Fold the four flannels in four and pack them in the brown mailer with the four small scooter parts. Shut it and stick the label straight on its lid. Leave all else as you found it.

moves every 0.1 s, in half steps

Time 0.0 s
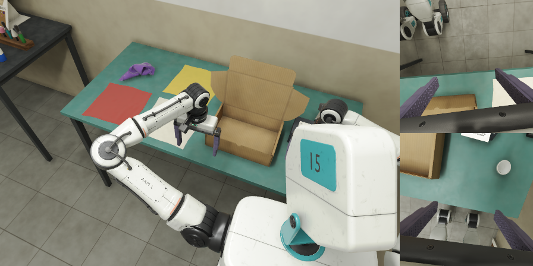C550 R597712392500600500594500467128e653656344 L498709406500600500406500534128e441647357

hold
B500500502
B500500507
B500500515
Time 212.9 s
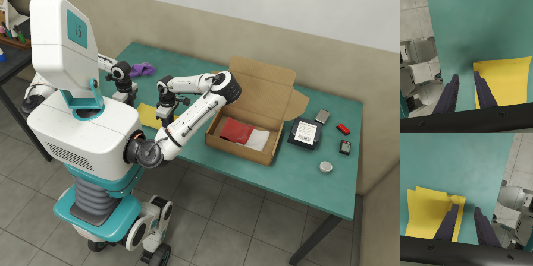C550 R465747456496599490462490408041e520647420 L417745474496599489536512592036e349667505

R518494527512504495500 L498470508509506498500
R523498534512502495505 L498470510509504498500e493474494
R523500534512500495500 L495472513505502497500e487478493
R520502529512500495500 L489472520502500499500
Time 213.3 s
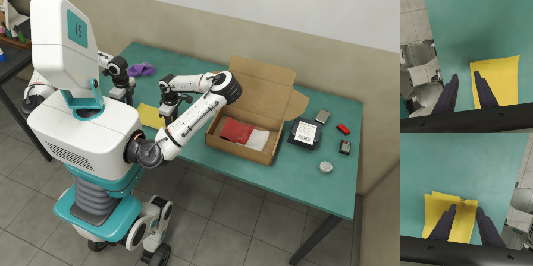C550 R469747463500600499461499408046e520646419 L416738477498600494539506592036e347662504

R510506517 L483472529502498499500
R503512505502500499500 L476472540504496499503
R500518500 L468472548
R500522500 L464472555502498500500
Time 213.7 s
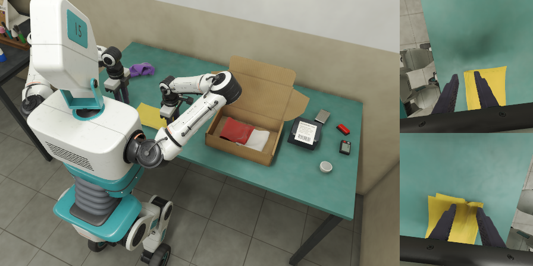C550 R470750464501600501461501408046e520647420 L410732486499600496537504593036e339661503

R500520500 L461474561502496499500
R500514500 L460476563504496499500
R500508500 L460478563
R500504500500500500504 L462482563504498501500e462500487
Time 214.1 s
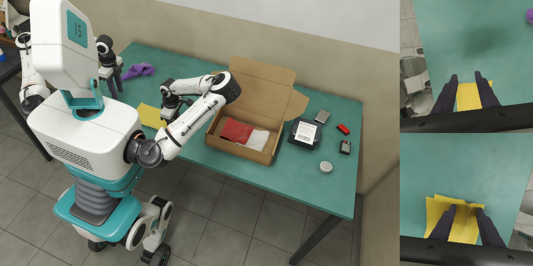C550 R470752464501600501461502408046e520648421 L401727499500600498535502594039e328662500

L467488560504498499500e468498486
R501504502500500500508e496496501 L471490555
R501504502 L473494551502498500500
R503504505500500500504 L476496548
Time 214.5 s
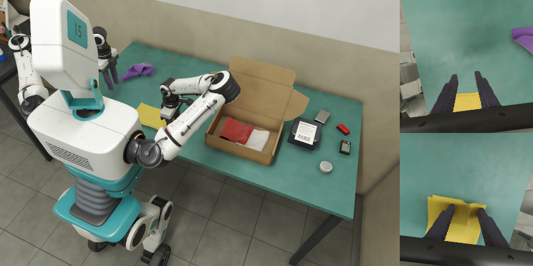C550 R470752465501600501461501408057e519647421 L395725511500600500534500594039e322663497

R502504507 L479498544
R503504505502500500504 L481498545
R503504505 L481498545
L482498543
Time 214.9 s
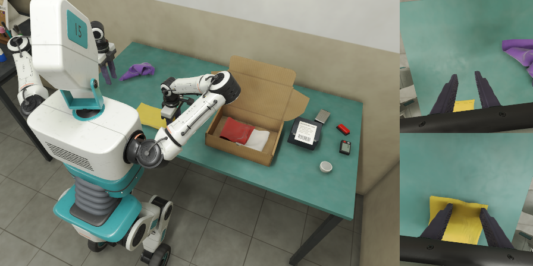C550 R471752466500600501461501408062e519648421 L391724521500600500534500594039e320664497

R501504502 L482498543
R501502502 L483498543
R501496502 L486498542
R502486500 L486500540
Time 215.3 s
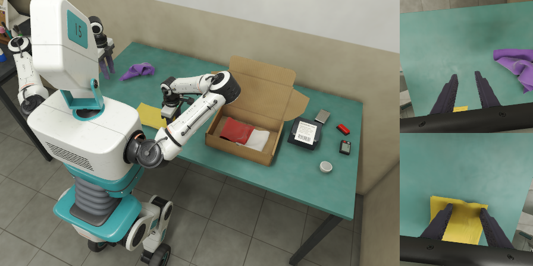C550 R471751466501600501461502408062e519648421 L387724530500600500534500594039e320665497

R500472500 L486500540
R500464500 L489500536
R500476500 L494500523
R500492500
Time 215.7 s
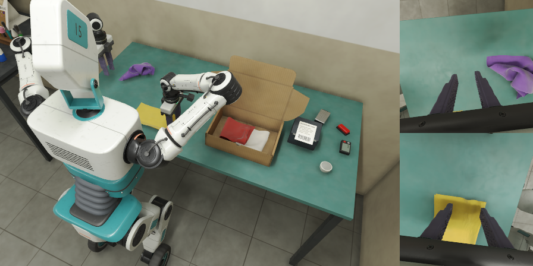C550 R471746466501600502461502408062e520645419 L385724536500600500534500594039e321666498

hold
hold
R488492507498484500497
R474484512498470500500
R470484515498464500500
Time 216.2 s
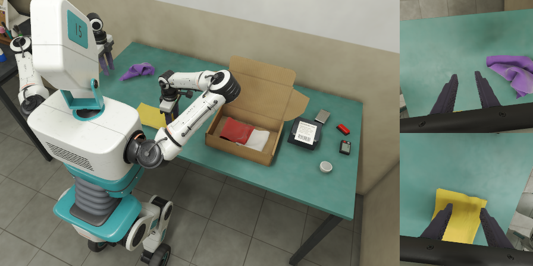C550 R468744467501600501471501404062e518645421 L385724536500600500533500594039e321666498

R467486517500464500500
R467486519500464502494e480498524
R464486520500464502491
R464490522498464500500
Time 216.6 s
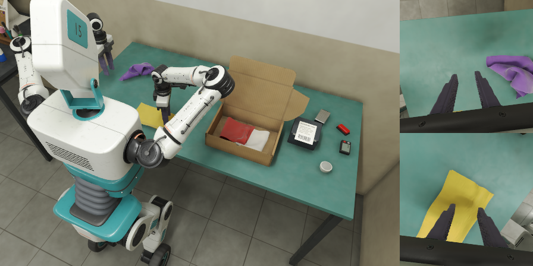C550 R461741471500600501499501400050e514645426 L385724536500600500533500594039e321666498

R462494522498464500500
R458496523500464502500
R457498525500462500496
R452498528500462500500
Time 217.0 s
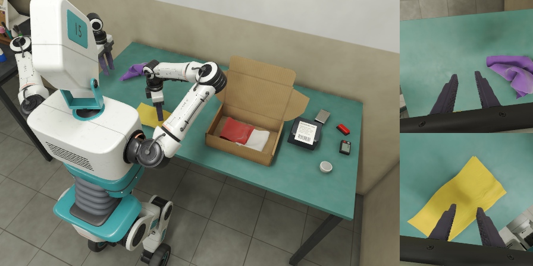C550 R452740476500600499527499404046e508647434 L385724536500600500533500594039e321666498

R447498531502462500500
R448500529502462500500
R447498531500462500496e457508533
R449498531500462500500e455510532
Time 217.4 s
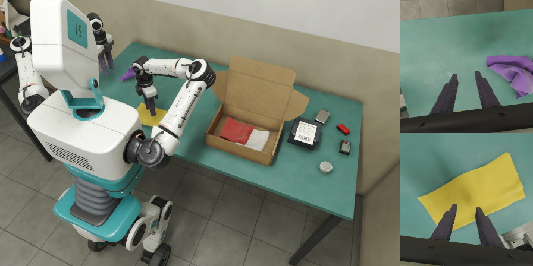C550 R440740483500600500553500415042e499650442 L385724536500600500533500594039e321666498

R450500529500462500500e458514529
R454500528501462502500e463518526
R459500525502462500497e466516523
R466504523500468498500e464514520
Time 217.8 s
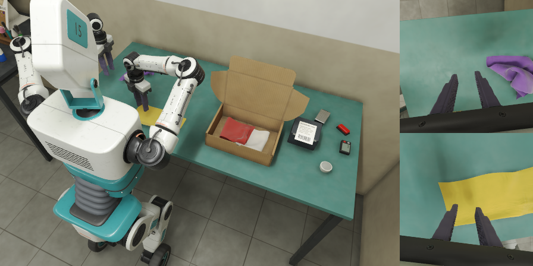C550 R430739489500600500576500435039e490654448 L385724536500600500533500594039e321665498

R469506519499472498500
R473510518497474497500
R475516517497474495497
R480520516499474496500
